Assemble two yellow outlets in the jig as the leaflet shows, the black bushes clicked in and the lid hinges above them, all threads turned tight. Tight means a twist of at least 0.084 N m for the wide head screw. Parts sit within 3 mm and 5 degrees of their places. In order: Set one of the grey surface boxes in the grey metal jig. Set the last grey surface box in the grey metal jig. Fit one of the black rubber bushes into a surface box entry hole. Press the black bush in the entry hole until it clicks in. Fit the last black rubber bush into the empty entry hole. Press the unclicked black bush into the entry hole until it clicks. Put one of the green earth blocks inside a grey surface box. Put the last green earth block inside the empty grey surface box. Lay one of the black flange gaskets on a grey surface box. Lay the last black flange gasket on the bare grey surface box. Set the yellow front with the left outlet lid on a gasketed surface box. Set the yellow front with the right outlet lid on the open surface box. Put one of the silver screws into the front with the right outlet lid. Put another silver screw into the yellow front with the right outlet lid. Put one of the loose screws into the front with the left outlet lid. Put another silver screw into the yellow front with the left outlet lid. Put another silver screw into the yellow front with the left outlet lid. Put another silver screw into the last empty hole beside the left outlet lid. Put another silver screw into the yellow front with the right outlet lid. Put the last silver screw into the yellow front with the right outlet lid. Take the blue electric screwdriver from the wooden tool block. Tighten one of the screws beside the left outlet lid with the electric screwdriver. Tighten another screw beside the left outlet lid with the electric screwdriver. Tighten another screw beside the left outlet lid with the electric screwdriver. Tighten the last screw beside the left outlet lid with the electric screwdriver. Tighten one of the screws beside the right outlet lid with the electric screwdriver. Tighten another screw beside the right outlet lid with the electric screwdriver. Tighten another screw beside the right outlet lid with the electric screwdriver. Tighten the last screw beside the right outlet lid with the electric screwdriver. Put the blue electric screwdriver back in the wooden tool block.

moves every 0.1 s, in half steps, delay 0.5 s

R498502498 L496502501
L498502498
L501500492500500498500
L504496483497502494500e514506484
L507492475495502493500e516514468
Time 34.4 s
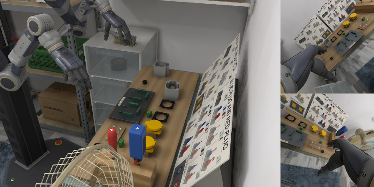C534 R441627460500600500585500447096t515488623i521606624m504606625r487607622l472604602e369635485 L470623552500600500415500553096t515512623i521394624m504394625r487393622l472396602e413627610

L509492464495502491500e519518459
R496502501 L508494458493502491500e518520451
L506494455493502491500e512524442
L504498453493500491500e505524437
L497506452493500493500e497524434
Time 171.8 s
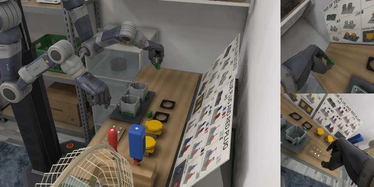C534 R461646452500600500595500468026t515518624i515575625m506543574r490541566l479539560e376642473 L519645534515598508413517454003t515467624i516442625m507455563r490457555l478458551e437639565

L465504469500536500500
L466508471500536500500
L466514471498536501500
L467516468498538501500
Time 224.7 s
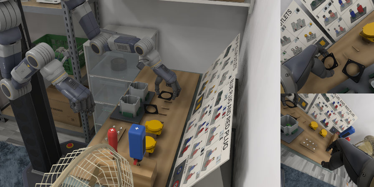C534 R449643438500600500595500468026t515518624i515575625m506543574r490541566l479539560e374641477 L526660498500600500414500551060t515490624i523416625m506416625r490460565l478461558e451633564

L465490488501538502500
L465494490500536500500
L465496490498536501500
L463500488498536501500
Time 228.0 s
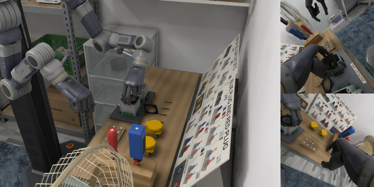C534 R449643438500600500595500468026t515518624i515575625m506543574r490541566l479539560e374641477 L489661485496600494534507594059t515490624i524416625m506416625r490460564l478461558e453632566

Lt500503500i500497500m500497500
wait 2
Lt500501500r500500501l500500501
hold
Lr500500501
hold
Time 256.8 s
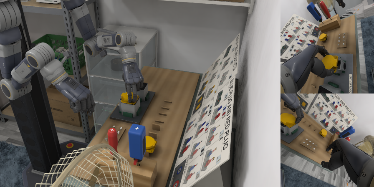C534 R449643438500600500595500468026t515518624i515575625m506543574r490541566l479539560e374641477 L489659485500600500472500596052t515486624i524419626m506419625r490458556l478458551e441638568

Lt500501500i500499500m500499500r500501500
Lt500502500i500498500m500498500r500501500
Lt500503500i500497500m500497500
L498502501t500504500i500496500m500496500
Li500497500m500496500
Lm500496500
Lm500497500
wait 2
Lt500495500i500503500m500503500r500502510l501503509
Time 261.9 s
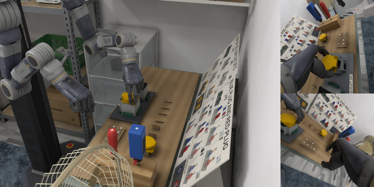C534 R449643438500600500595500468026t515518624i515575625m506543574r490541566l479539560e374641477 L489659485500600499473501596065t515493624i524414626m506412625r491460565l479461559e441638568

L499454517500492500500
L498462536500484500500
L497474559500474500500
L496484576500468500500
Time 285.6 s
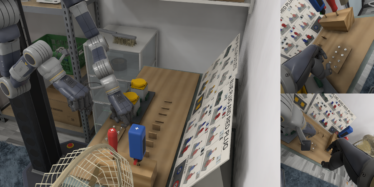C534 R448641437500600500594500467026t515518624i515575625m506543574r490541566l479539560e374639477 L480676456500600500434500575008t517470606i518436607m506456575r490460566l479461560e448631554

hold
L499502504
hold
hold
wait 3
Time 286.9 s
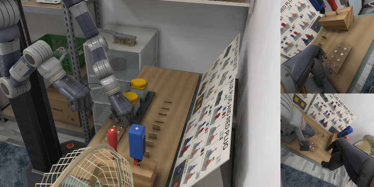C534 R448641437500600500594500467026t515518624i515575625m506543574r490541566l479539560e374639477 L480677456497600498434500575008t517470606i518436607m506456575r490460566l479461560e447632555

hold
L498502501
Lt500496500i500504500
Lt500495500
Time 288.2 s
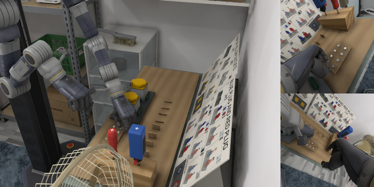C534 R448641437500600500594500467026t515518624i515575625m506543574r490541566l479539560e374639477 L480680456492599493434500575000t517464606i519444608m506457575r490460566l479461560e447632556

Lm500500498r500499498
hold
L499500503m500500499l501499499
L499490503
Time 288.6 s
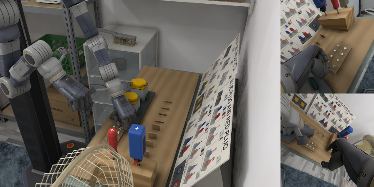C534 R448641437500600500594500467026t515518624i515575625m506543574r490541566l479539560e374639477 L480680456492599493434500575000t517465606i519446607m506456573r490460565l478461558e447632556

L501478504
L503464503
L501450502
L499430503e523488495
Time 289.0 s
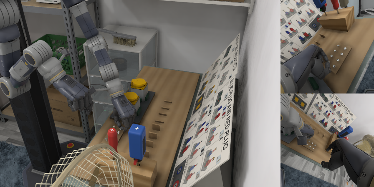C534 R448641437500600500594500467026t515518624i515575625m506543574r490541566l479539560e374639477 L480680456492599493434500575000t517465606i519446608m506456571r490459563l478461557e447632556

L499416503
L504412511500502500500t501498499
L510416524500504500500
L520436548502508499500
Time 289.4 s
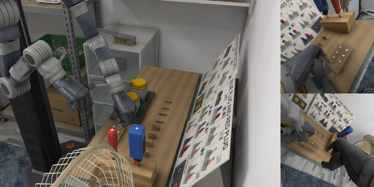C534 R448641437500600500594500467026t515518624i515575625m506543574r490541566l479539560e374639477 L481672456492599493434500575000t517465606i519446608m506456571r490459563l479460557e447632556

L529458571503512497500
L535482583503514497500
L536496587503514497500
L536500587501514497500
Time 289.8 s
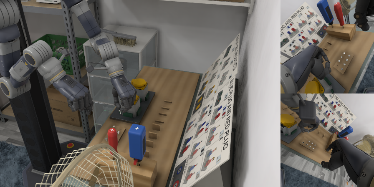C534 R448641437500600500594500467026t515518624i515575625m506543574r490541566l479539560e374639477 L482653459492599493435501576000t518465606i519446608m506456571r490459563l479460557e452630555

L536502587503514497500
L536504587503516497500
L536502587503516497500e495502535
L536500587503514495500e498500532
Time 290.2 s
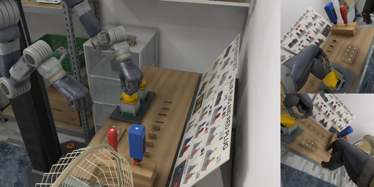C534 R448641437500600500594500467026t515518624i515575625m506543574r490541566l479539560e374639477 L490647476494600495443500582000t518464606i519446608m506456571r490459563l479460557e450632564

L536502587503514495500
L536504585503514497500
L534508579503514497500
L523524553
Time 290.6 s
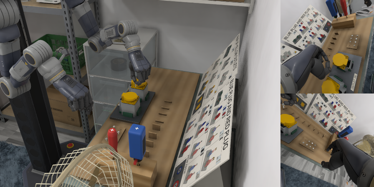C534 R448641437500600500594500467026t515518624i515575625m506543574r490541566l479539560e374639477 L498647495496600497453500588000t518464606i519446608m506456571r490459563l479460557e446634573

L510542524502504499500
L501542508
L498532501t499499500i500502499
L497522499
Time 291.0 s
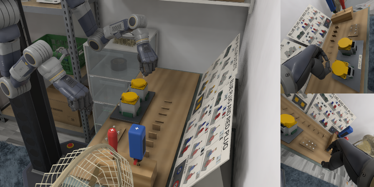C534 R448641437500600500594500467026t515518624i515575625m506543574r490541566l479539560e374639477 L507649516499600499463500593000t518464606i519446608m506456571r490459563l479460557e445634578

L498512501
hold
L498502501
hold
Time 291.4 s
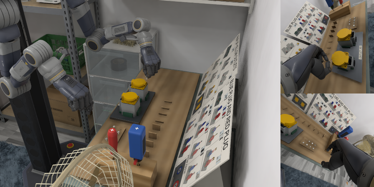C534 R448641437500600500594500467026t515518624i515575625m506543574r490541566l479539560e374639477 L508657517499600500464500593000t517465606i519446608m506456571r490459563l479460557e441636579

hold
hold
hold
L497502499
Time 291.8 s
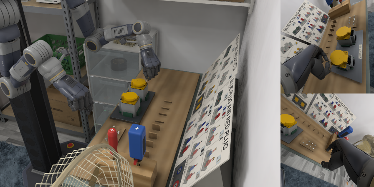C534 R448641437500600500594500467026t515518624i515575625m506543574r490541566l479539560e374639477 L508657517499600500464500593000t517465606i519447608m506456571r490459563l479460557e440636579

hold
Lt501498499
hold
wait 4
L500502500502500508500
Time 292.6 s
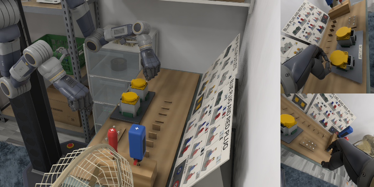C534 R448641437500600500594500467026t515518624i515575625m506543574r490541566l479539560e374639477 L508657517499600500464500593000t517465606i519447608m506456571r490459563l479460557e440636579

L502504499503500516500
L503504501504500518500
L503504503505500517500
L501506502505500515500
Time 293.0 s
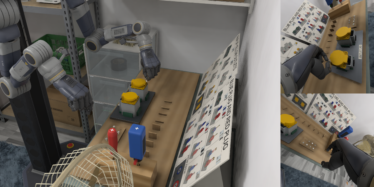C534 R448641437500600500594500467026t515518624i515575625m506543574r490541566l479539560e374639477 L508658517499600500464499593000t517465606i519447608m506456571r490459563l479460557e440636579

L500506500502500512500
L498506501501500508500
L498508501501500502500
L498508501
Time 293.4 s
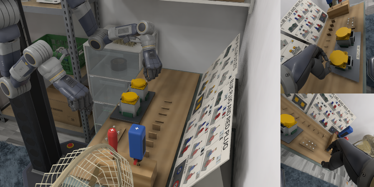C534 R448641437500600500594500467026t515518624i515575625m506543574r490541566l479539560e374639477 L508658517487599504465492593000t517465606i519447608m506456571r490459563l479460557e447633579

L498506501
hold
Lt500499500
L498502501
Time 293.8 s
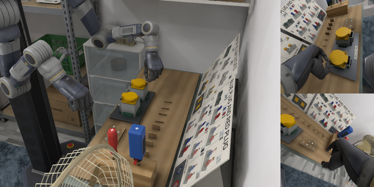C534 R448641437500600500594500467026t515518624i515575625m506543574r490541566l479539560e374639477 L508659517480598505465489593000t517465606i519447608m506456571r490459563l479460557e450632578

Li500501500
hold
Lt500499500
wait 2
L498496501i500501500
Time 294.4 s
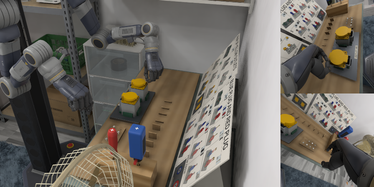C534 R448641437500600500594500467026t515518624i515575625m506543574r490541566l479539560e374639477 L508660517481598505465489593000t518462606i519448608m506457571r490459563l479460557e449632578

L498492501t500499500
L500492500
L500496500i500501499
L498498501i500502499
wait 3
R482498489 L498482501i500501500
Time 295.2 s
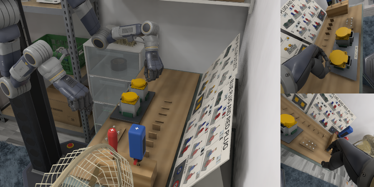C534 R448641437500600500594500467026t515518624i515575625m506543574r490541566l479539560e374639477 L508658517481598505465489593000t518462606i519448608m506457571r490459563l479460557e450632578

R465494476 L494464496500498500500t500502500i500496500m500500501r500501501l500501501
R454492467 L479462469499490496500t500506500i499490500m500500502r500500502l500500502
R449492464500498500500 L462470441500480494500t500508502i499488500m500500502r500501503l500500502
R459494469 L450476424500472494500t500506501m500500502r500500502l500500502
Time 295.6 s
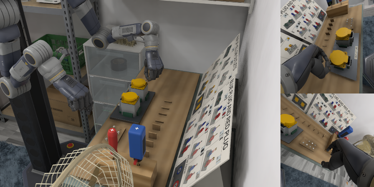C534 R447641437500600500594500467026t515518624i515575625m506543574r490541566l479539560e374639477 L508658517481598505465489593000t518462606i519449608m506457570r490459563l479460557e450632578

R472496478 L445482415499470492500t500503500i499496500m500500502
R484500488 L444490411499470490500
R490502495 L444498411499470490500
L442504411501468491500
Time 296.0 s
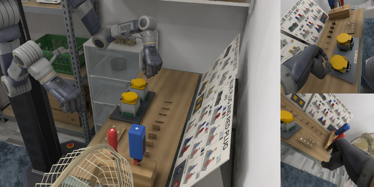C534 R439639430500600500594500467026t515518624i515575625m506543574r490541566l479539560e375639478 L504651511483598503458490590003t518467606i518440608m506457572r490459565l479460558e450632576

L443510413501468491500
L447524414499470492500
L451542419499472492500
L455562431500474494500e506492458
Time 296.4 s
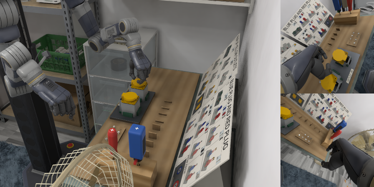C534 R435638427500600500595500467026t515518624i515575625m506543574r490541566l479539560e377640478 L492648491489599500438493578008t518469606i518436608m506457574r490460566l479461559e446634569

L460574441501478496500
L468578452501482496500
L472574459501484496500
L484558476
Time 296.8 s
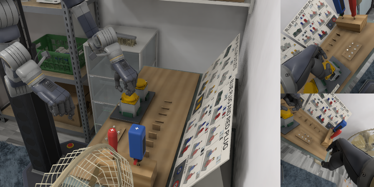C534 R435638427500600500595500467026t515518624i515575625m506543574r490541566l479539560e377640478 L481653472496600499421497562008t518469606i518436608m507457574r490460566l479461559e447633559

L493540492499496498500
L496526501
L499514503
hold
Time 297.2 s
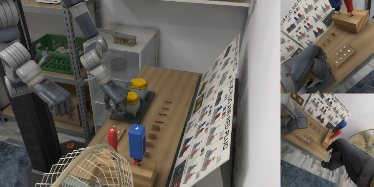C534 R435638427500600500595500467026t515518624i515575625m506543574r490541566l479539560e377640478 L474669460499600501413499549008t518469606i518436608m506457574r490460566l479461559e447631551

L499502503
L499502503
hold
hold
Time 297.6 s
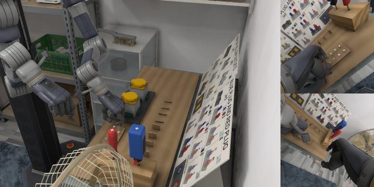C534 R435638427500600500595500467026t515518624i515575625m506543574r490541566l479539560e377640478 L473676458500600500412500548008t518469606i518436608m506457574r490460566l479461559e446632550

hold
hold
hold
R499500504
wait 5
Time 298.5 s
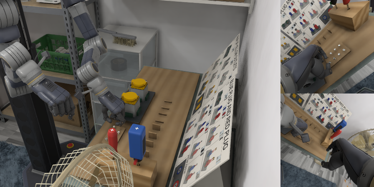C534 R435638427500600500595500467026t515518624i515575625m506543574r490541566l479539560e377640478 L473676458500600500412500548008t518469606i518436608m506457574r490460566l479461559e446632550

hold
L503510501498500501500
L504518501
L503522503
L501520502
L498514501
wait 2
